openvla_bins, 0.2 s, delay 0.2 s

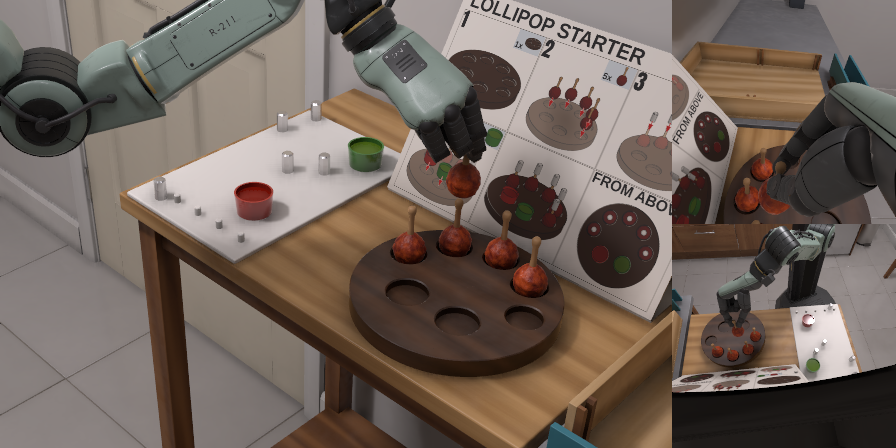R 149 -91 1174, 39 61 68, 48 50 -72, 0, tips 19 46 148, 22 68 150, 8 54 78, -13 51 69. Camera 1602, 2 -83 -56

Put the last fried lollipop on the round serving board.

143 158 119 129 137 133 0 128 128 128 128 128 128 128 128 128 128 128 128
